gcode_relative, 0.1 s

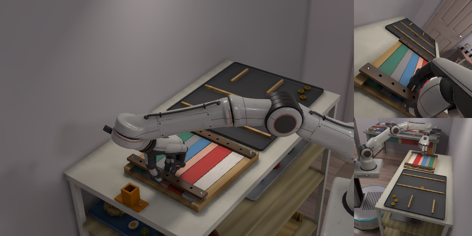R 679 166 58, -1 -4 -100, -34 -94 4, 25, tips 21 44 176, 34 90 178, 9 91 177, -15 61 80, -31 60 72. Base. Camera 121 1349 1132, 33 -77 -55, -93 -37 -4

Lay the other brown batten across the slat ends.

G91 G1 X0.0 Y0.0 Z-2.3 A0.0 B0.0 C0.0 S10.4
